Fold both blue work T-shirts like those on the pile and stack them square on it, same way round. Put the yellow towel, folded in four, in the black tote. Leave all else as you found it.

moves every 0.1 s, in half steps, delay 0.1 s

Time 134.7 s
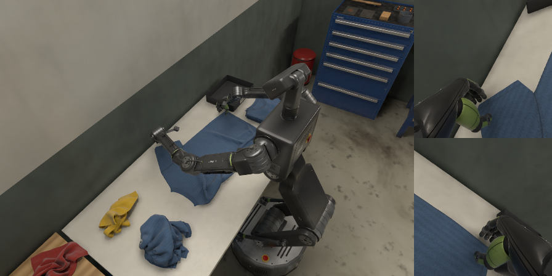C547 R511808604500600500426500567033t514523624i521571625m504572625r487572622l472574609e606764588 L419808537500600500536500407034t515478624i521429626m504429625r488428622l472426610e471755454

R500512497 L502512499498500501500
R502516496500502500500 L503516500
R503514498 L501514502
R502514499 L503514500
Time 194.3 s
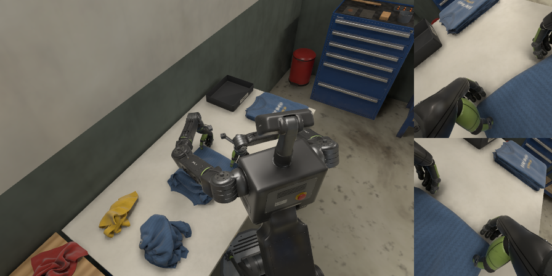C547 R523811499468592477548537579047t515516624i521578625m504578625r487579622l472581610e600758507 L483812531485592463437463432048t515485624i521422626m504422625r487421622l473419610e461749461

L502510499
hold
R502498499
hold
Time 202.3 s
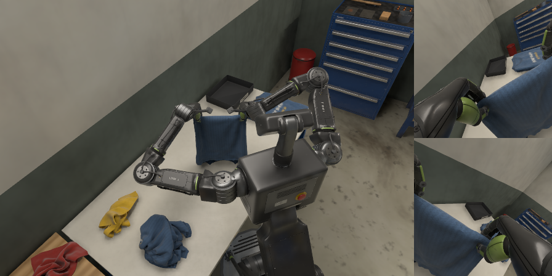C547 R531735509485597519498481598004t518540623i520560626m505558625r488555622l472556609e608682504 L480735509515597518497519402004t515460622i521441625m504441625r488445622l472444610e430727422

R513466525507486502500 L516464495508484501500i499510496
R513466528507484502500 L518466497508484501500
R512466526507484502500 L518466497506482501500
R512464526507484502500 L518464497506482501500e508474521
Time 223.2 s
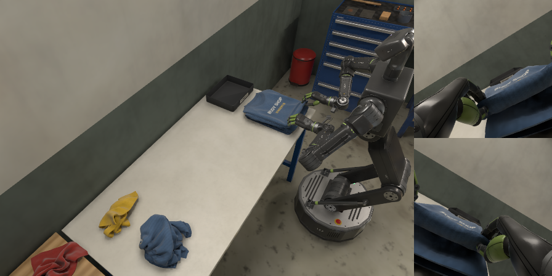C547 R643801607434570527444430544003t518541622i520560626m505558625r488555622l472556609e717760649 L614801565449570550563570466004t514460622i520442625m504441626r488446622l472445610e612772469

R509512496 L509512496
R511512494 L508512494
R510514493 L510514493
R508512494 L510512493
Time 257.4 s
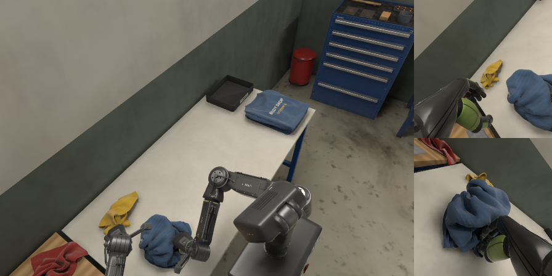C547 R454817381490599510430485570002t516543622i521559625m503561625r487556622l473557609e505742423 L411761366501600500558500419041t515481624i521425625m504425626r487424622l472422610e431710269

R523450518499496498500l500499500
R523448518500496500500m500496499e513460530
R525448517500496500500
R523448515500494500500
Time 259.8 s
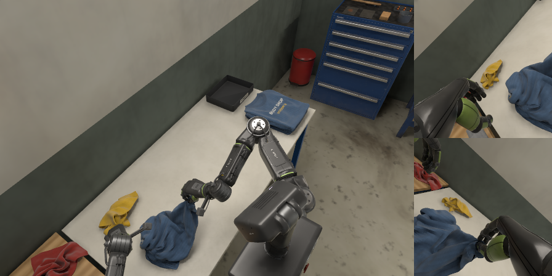C547 R469761412479597513418475551001t516543622i521558625m504558625r487554622l472555609e543704455 L411761366501600500558500419041t515481624i521425625m504425626r487424622l472422610e431710269

hold
R503498500
hold
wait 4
R505472514504498505500
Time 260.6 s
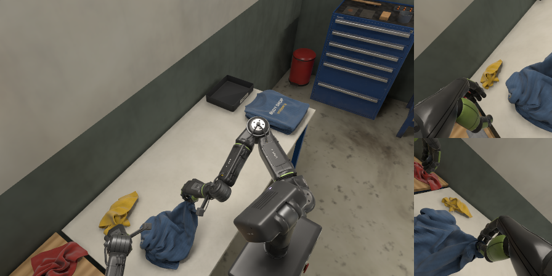C547 R468761412479597513418475552001t516543622i521558625m504558625r487554622l472555609e542704455 L411761366501600500558500419041t515481624i521425625m504425626r487424622l472422610e431710269

R506446525504498509500
R509436528504496509500
R509438528506496508500e549476506
R507436530506498511500e547478503
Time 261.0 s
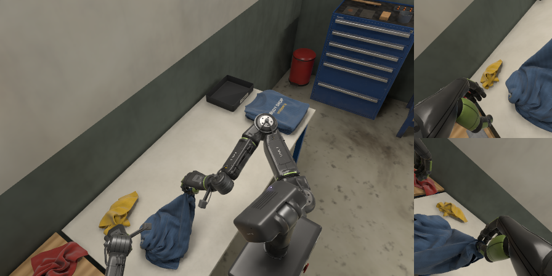C547 R469751418473595516418469549001t516543622i521558625m504559625r487554622l472555609e550701456 L411761366501600500558500419041t515481624i521425625m504425626r487424622l472422610e431710269

R506436528504498509500e545484504
R506438528506498508500e545486504
R507438530507498510500
R509438528506498511500
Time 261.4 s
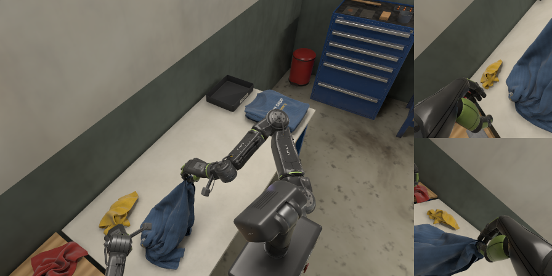C547 R469738424467592519420462546001t516543622i521558625m504559625r487554622l472555609e560697457 L411761366501600500558499419041t515481624i521425625m504425626r487424622l472422610e431710269

R509436528504498509500
R506436528504496509500
R506436528507496510500
R506436528507498510500e533492498
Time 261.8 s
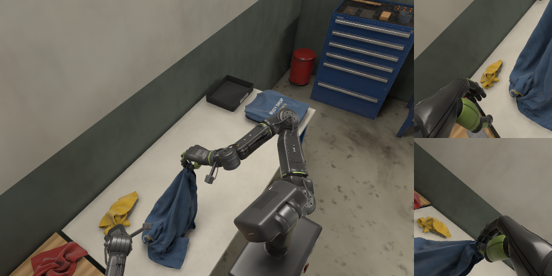C547 R470724431460589521422454543001t516543622i521558625m504558625r487554622l472555609e569696457 L411761366501600500558500419041t515481624i521425625m504425626r487424622l472422610e431710269

R506438528504498509500e532492496
R506436528504498509500e530496497
R507436527506498511500e525500497
R507436527506498511500e523498498
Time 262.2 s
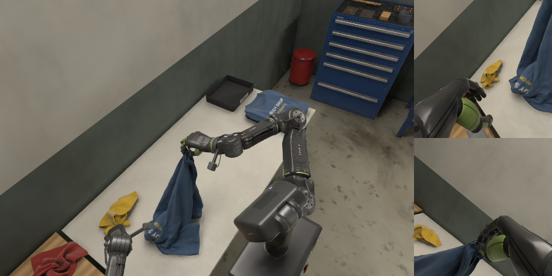C547 R471711437453585524425447540001t516543622i521559625m504558625r487554622l472555609e576695457 L411761366501600500558499419041t515481624i521425625m504425626r487424622l472422610e431710269

R507438527506498511500
R508436524507498510500
R508436521507500510500
R509432516506500511500
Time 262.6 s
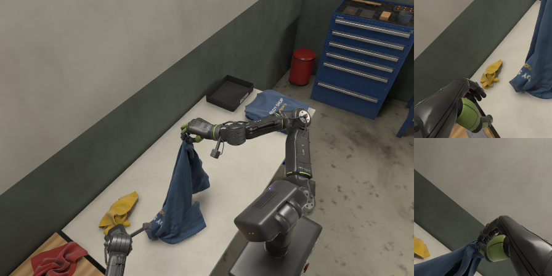C547 R472697443447580527428440536001t516543622i521559625m504558625r487554622l472555609e580694456 L411761366501600500558499419041t515481624i521425625m504425626r487424622l472422610e431710269

R509432516506500511500
R509434516506500511500
R509434516506500511500e507488492
R509434516506500511500e507486492
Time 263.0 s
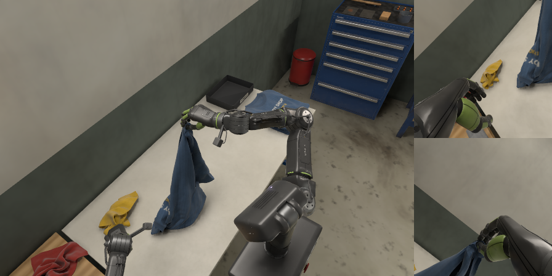C547 R473683447441575530433434534001t516543622i521559625m504558625r487554622l472555609e582693455 L411761366501600500558500419041t515481624i521425625m504425626r487424622l472422610e431710269

R509434516506500511500e504488495
R509434516506500511500
R507434517506500511500
R507436517506500511500
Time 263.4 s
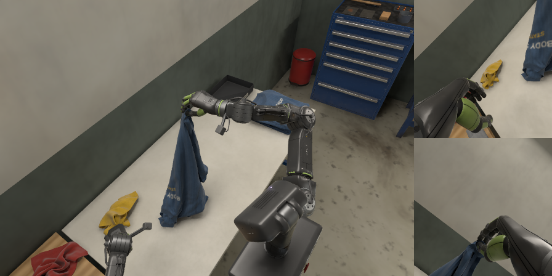C547 R474669451435569533439428531001t516543622i521559625m504558625r487554622l472555609e583690454 L411761366501600500558500419041t515481624i521425625m504425626r487424622l472422610e431710269

R509436516506500511500
R511434514506500511500
R509434516507500512500e497486492
R509432516507500512500e497484492
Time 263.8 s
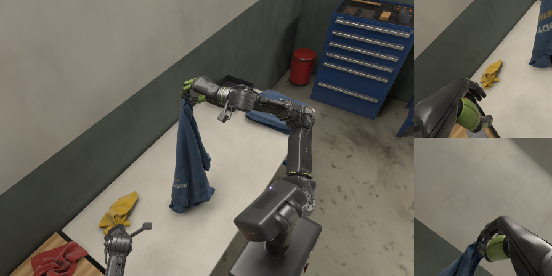C547 R475655455430563535444422528001t516543622i521559625m504558625r487554622l472555609e582688453 L411761366501600500558499419041t515481624i521425625m504425626r487424622l472422610e431710269

R510434517506500511500e492484493
R509434516506500511500e491486494
R509436516506500511500e490486493
R509434516506500511500
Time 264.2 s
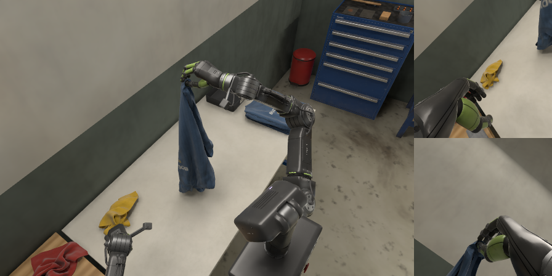C547 R477641459426555537451417525001t516543622i521559625m504558625r487554622l472555609e581685452 L411761366501600500558500419041t515481624i521425625m504425626r487424622l472422610e431710269

R508438514506500511500
R506460508
R504484502502502503500
hold
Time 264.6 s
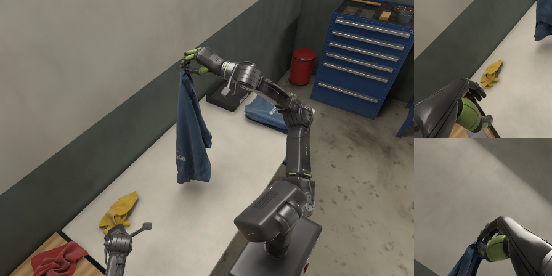C547 R478631462423550539455414523001t516543622i521559625m504558625r487554622l472555609e579682450 L411761366501600500558500419041t515481624i521425625m504425626r487424622l472422610e431710269

R502498496501500502500
hold
hold
hold
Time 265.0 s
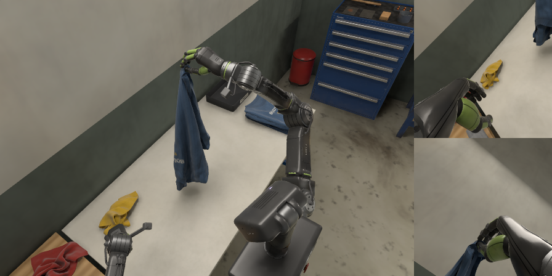C547 R477631462423549540456413522001t516543622i521559625m504558625r487554622l472555609e579682450 L411761366501600500558500419041t515481624i521425625m504425626r487424622l472422610e431710269

hold
hold
hold
hold
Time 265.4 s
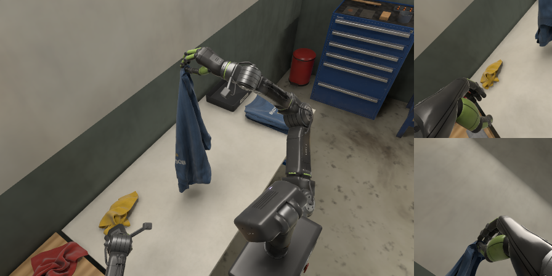C547 R477631462423549539456413522001t516543622i521559625m504558625r487554622l472555609e579682450 L411761366501600500558500419041t515481624i521425625m504425626r487424622l472422610e431710269

hold
hold
hold
hold
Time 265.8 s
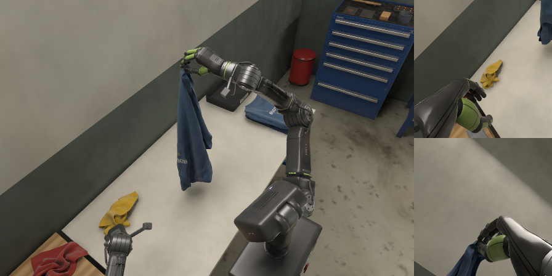C547 R477631462423550539456413522001t516543622i521559625m504558625r487554622l472555609e579682450 L411761366501600500558500419041t515481624i521425625m504425626r487424622l472422610e431710269

hold
hold
hold
hold
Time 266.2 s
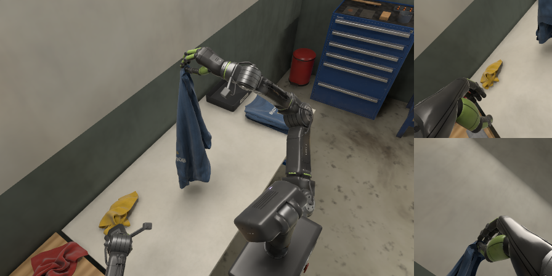C547 R477631462423549539456413522001t516543622i521559625m504558625r487554622l472555609e579682450 L411761366501600500558499419041t515481624i521425625m504425626r487424622l472422610e431710269

hold
hold
hold
hold
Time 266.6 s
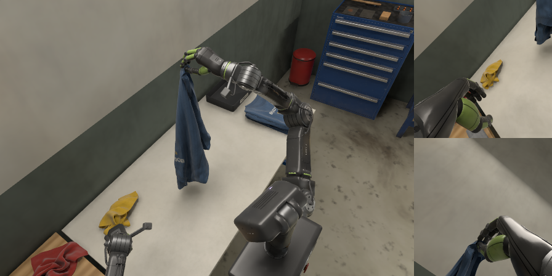C547 R477631462423549539456413522001t516543622i521559625m504558625r487554622l472555609e579682450 L411761366501600500558500419041t515481624i521425625m504425626r487424622l472422610e431710269

hold
hold
hold
hold
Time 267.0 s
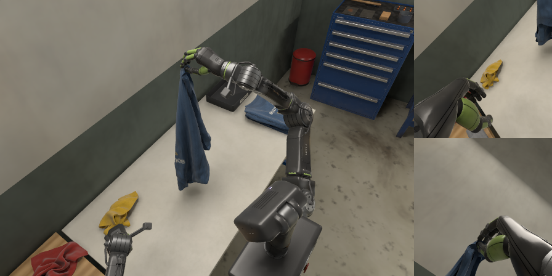C547 R477631462423549539456413522001t516543622i521559625m504558625r487554622l472555609e579682450 L411761366501600500558500419041t515481624i521425625m504425626r487424622l472422610e431710269

hold
hold
hold
hold
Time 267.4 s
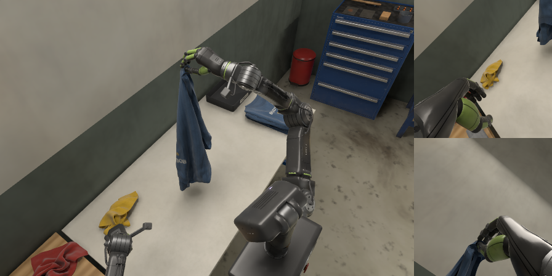C547 R477631462423549539456413522001t516543622i521559625m504558625r487554622l472555609e579682450 L411761366501600500558500419041t515481624i521425625m504425626r487424622l472422610e431710269

hold
hold
hold
hold
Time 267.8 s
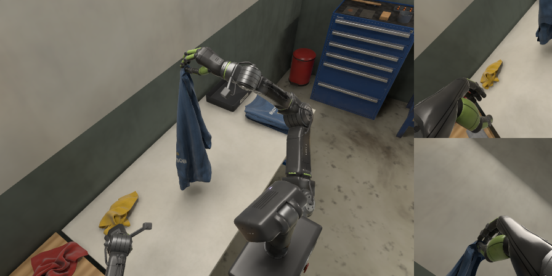C547 R477631462423549539456413522001t516543622i521559625m504558625r487554622l472555609e579682450 L411761366501600500558500419041t515481624i521425625m504425626r487424622l472422610e431710269

hold
hold
hold
hold
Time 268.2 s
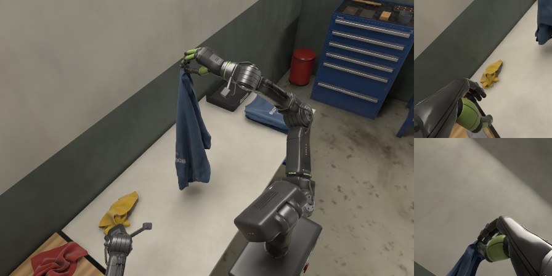C547 R477631462423549539456413522001t516543622i521559625m504558625r487554622l472555609e579682450 L411761366501600500558500419041t515481624i521425625m504425626r487424622l472422610e431710269

hold
hold
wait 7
R494496499500504500500 L510496507510492497500t500502500i500499500m500499500
R488494501500508500500 L522494516520482493500i500498500m500498500r500499500l501499500
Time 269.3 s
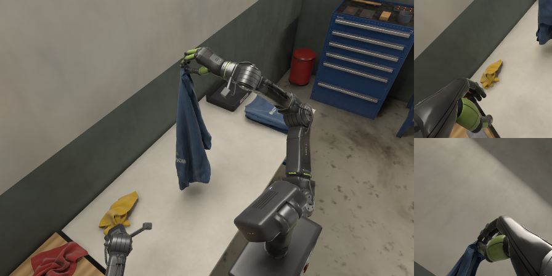C547 R477631462423549539456413522001t516543622i521559625m504558625r487554622l472555609e579682450 L411761366501600500558500419041t515481624i521425625m504425626r487424622l472422610e431710269

R486494501500510500500 L524494519524480492500
R486494501500510500500 L524494519524480492500t501502500i500498500r500498500l500498500
R484494499500510500500 L524496519524478492500
R486494501500510500500 L525496521524478492500m500499500
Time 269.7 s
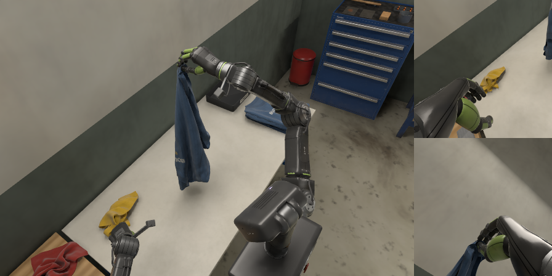C547 R474631463425550544457413525001t516543622i521559625m504558625r487554622l472555609e575680449 L416760371505599516569508428044t515483624i521423625m504423626r487423622l473421610e431713268

R486494501501510502500 L525496521522480493500t500501500i500499500
R486494501501510502500 L525496521522480493500t500502500i500499500m500498500r500499500l500498500
R486494501500510500500 L524498519524478492500
R486494501500510500500 L525496521524478492500t500502500i500498500m500498500r500498500
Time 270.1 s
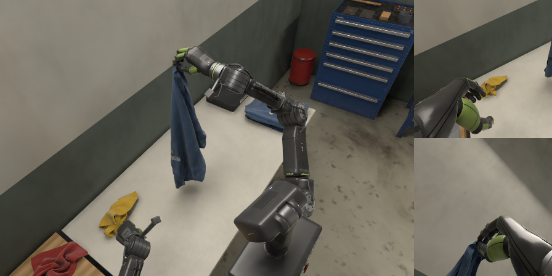C547 R471630464429550550459413528001t516543622i521559625m504558625r487554622l472555609e571677448 L421759376506594534580516442047t515484624i521422625m504422626r487422622l472420610e430716269

R486494501500510500500 L525498521524480492500
R486494501500510500500 L525498521522480493500i500498500r500498500l500499499
R484494502501510502500e480484487 L525498521522478493500t500501500e492516526
R486494501501510502500 L528496521524480492500t500502500i500499500m500498500r500498500l500498500e491518529
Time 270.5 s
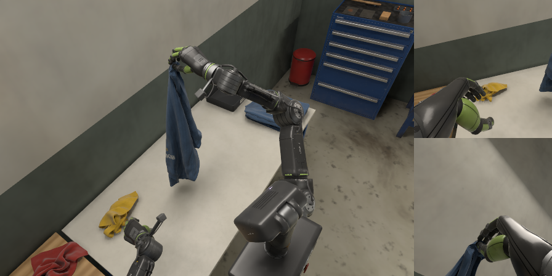C547 R467629465433550554461414532001t516543622i521559625m504558625r487554622l472555609e567675446 L426759382504586550589520459051t515486624i521420625m504420626r487420622l472418610e429720272

R487494500500510500500 L534494522524480492500i500499500e490518537
R486496498500510500500 L539492523524480492500t500502500i500498500l500498500
R486498498500508500500 L541492525523480491500
R485498496501508502500 L542490526523478491500m500499500r500499500
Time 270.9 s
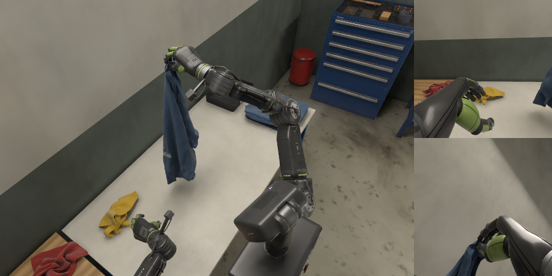C547 R463629465437550559464413534001t516543622i521559625m504558625r487554622l472555609e563672443 L432758388500576565595520477054t515487624i521419625m504419626r487418622l472416609e427724280

R486498498501510502500 L542490526524478492500t500501500i500499500
R485496496500510500500 L543492525524480492500t500502500i500499500m500498500r500498500l501499500
R486496498500508500500 L543492525524480492500
R485496496502508499500 L543492525522480493500i500498500r500498500l500498500e509528580
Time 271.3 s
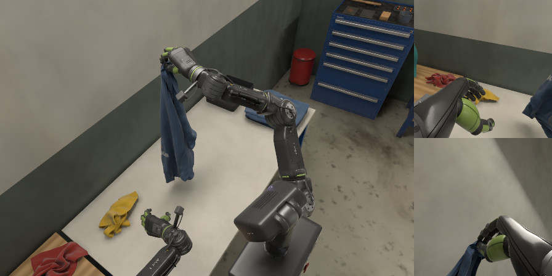C547 R460629465441550563466413537001t516543622i521559625m504558625r487554622l472555609e558670440 L441756394493564577599517496056t515489624i521418625m504418626r487417622l472415609e426730293

R485498496500508500500 L542492526522480493500t500501500l500499500
R485498496501508502500 L542492526524480492500t500502500m500498500r500498500l500499500e524546579
R485498496501508502500 L542492526524478492500e529560576
R486496495500510500500 L541492525522480493500i500499500l500499500e539564573
